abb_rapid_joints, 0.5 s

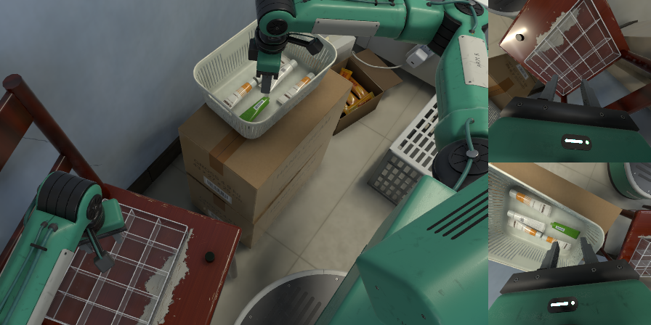R joints 61 66 -60 111 81 -97 11, 521 -383 683, 0 0 -100, -50 86 0, 43. L joints 77 35 -79 108 80 -97 39, 541 121 684, 0 1 -100, 53 85 0, 46. Torso joints 369. Camera 191 186 1532, 25 -38 -89, -80 -60 3
T_ROB_R: MoveAbsJ [61.2,66.4,-60.2,111.1,80.8,-96.8,10.9], vmax, fine, tool0;
T_ROB_R: g_MoveTo 43.1;
T_ROB_L: MoveAbsJ [76.6,34.9,-78.7,107.8,80.3,-96.9,39.0], vmax, fine, tool0;
T_ROB_L: g_MoveTo 46.2;
Set_torso [369.1];

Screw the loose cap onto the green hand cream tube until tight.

T_ROB_R: MoveAbsJ [61.0,66.4,-62.7,107.2,79.1,-94.0,-37.3], vmax, fine, tool0;
T_ROB_L: MoveAbsJ [73.5,23.4,-88.6,114.7,73.5,-91.9,10.3], vmax, fine, tool0;
